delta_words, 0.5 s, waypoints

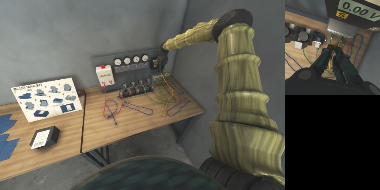R 178 517 890, -4 99 12, 95 0 32, 12. Base. Head -17 44. Camera 760, 0 69 72, 100 0 0

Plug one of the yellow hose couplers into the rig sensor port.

R left 9 down 19 away 16 tipaway 1 close 12 B500500500 E500500
